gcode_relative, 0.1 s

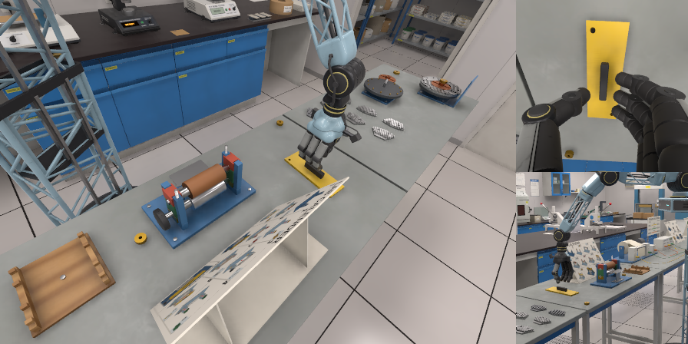R 822 98 85, 4 4 -100, -62 -78 -6, 36, tips 0 -31 176, 30 28 178, 0 29 178, -30 29 178. Camera 700 -562 626, -8 70 -71, 97 20 9

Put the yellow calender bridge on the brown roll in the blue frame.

G91 G1 X0.3 Y0.0 Z-6.6 A0.0 B0.2 C0.5 S34.9
M100 (middle) 0.0 -1.7 -0.3
